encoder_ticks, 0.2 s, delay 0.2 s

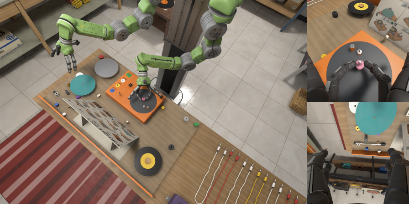R joints 20 20 47 59 137 124 27, 648 -405 274, 40 -14 -91, 3 99 -14, 126, tips 18 -74 147, 18 74 147, -18 74 147, -18 -74 147. L joints -47 -20 44 76 86 122 -49, 458 75 119, 55 55 -63, 71 -71 -1, 126, tips 18 103 128, 18 -105 127, -18 -11 146, -18 22 149. Torso joints 828. Base. Camera 872 351 1114, -39 -19 -90, -61 79 10
2277,2270,2577,2714,3609,3453,2353,126,18,-74,147,18,74,147,-18,74,147,-18,-74,147,1508,1826,2553,2908,3024,3442,1486,126,18,103,128,18,-105,127,-18,-11,146,-18,22,149,828,0,0,2048

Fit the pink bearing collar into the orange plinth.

2277,2270,2577,2714,3609,3453,2353,126,18,-74,147,18,74,147,-18,74,147,-18,-74,147,1508,1832,2535,2901,3037,3423,1512,126,18,103,129,18,-105,127,-18,-4,144,-18,14,147,828,0,0,2048
